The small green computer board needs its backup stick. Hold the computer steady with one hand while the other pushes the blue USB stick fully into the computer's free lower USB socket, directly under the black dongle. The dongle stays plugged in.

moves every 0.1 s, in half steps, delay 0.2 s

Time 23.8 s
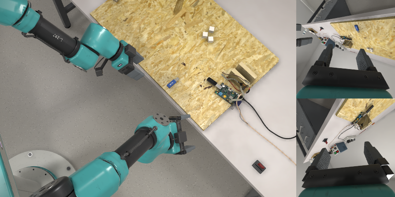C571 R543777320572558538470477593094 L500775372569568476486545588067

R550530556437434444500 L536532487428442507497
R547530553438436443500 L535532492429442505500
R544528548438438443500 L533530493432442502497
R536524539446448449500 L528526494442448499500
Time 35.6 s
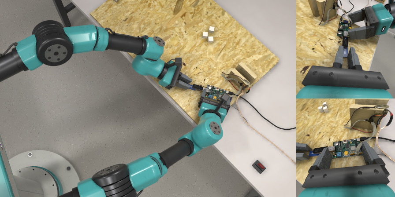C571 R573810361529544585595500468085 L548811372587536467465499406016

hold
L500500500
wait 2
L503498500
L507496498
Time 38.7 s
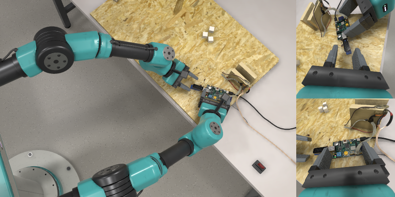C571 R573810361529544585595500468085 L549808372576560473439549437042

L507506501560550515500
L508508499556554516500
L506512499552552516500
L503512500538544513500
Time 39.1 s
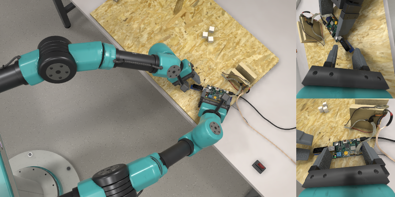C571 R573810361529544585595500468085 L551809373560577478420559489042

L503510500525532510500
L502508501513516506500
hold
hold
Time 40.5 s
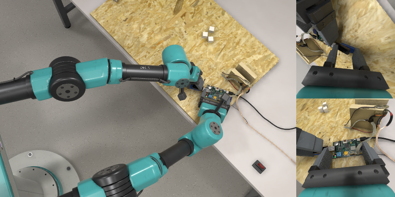C571 R573810361529544585595500467085 L553812372548586484419551528042

L503494500494500485500
L504494498494500482500
L504494498493500479500
R496500502 L505496497493500479500
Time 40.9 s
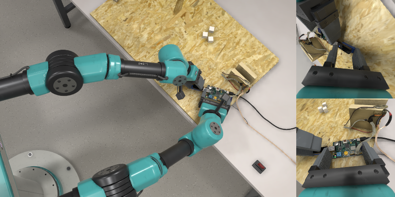C571 R574810360530544585594500467085 L554811372557579480425561526042

L507496498494500482500
R492502504 L508498496496500489500
R491502505 L510498497
R488502506 L511498496
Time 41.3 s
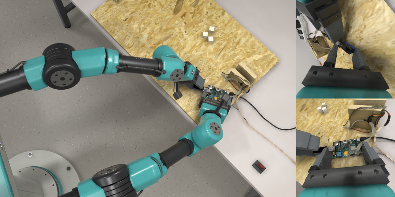C571 R574810360530544585594500466085 L554811372566572477432570523043

R487502507 L512500494
hold
hold
R492502504 L502500497500500497500
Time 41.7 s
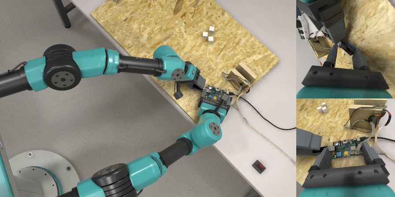C571 R573810360531544584594499466085 L555811372566572477432570523043

R496502502 L497500500
R499502502 L493498502
L490500503
L493500502
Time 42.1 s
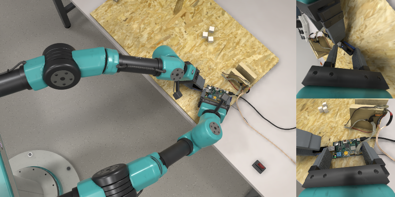C571 R573810361529544585595500467085 L554810372567571477433570523042

hold
hold
hold
L493498502
R503500500 L481494505
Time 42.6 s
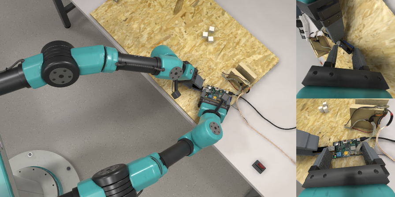C571 R573810361529544585595500468085 L553810372567571477433571523042

R507500501500504500500 L464480510
R510500500500510500500 L448464510
R516500502500520500500 L436448510
R523500503500526500500 L431442506
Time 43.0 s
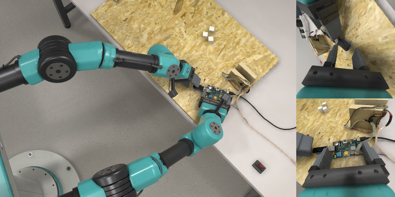C571 R574810361531544584594500466085 L548807374567571477433571523042

R527500504500528500500 L443452504
R527500504500528500500 L463468501
R523500503500524500500 L483486502
R514500501500516500514 L494494501
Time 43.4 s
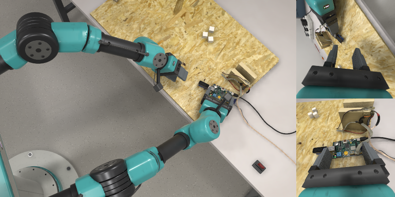C571 R579810361546544577586500449085 L535797375567570477433571523042

R505500504500508500500
hold
R502500501 L500502500
R501498498
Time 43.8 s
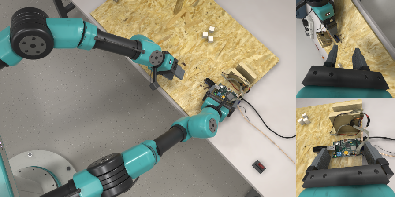C571 R582810362553544573581500441094 L533795375567571477433571523042

R497494495 L500500500
R493488489
R487480482
R478468473500498500500
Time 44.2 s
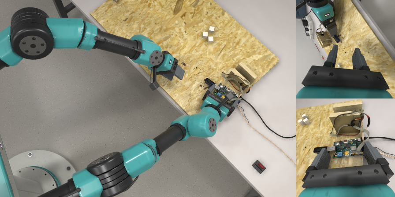C571 R581809361553544572580500440094 L533795375567571477433571523042

R472446462500496500500
R468432457499496502500
R473440466497496500500
R482460478
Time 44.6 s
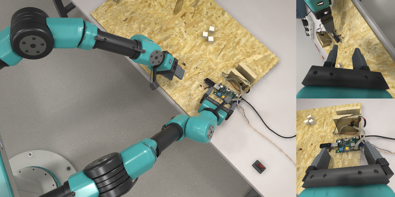C571 R576800354553543573581500442094 L533795375567571477433571523042

R492482488500498500500
hold
hold
hold
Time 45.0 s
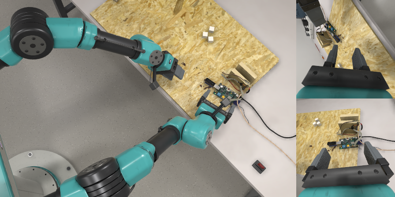C571 R573793350551544574582500443094 L533795375567571477433571523042

R500500500
hold
hold
hold
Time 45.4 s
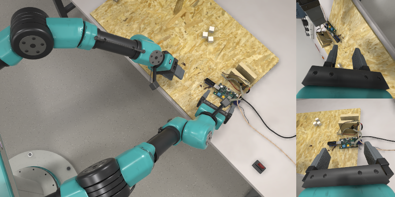C571 R573793350551544574582500443094 L533795375567571477433571523042

hold
hold
hold
hold
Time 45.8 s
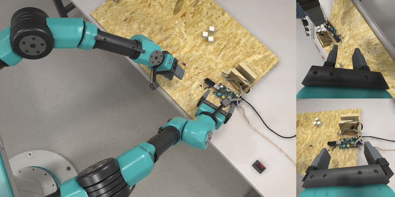C571 R573793350551544574582500443094 L533795375567571477433571523042

done
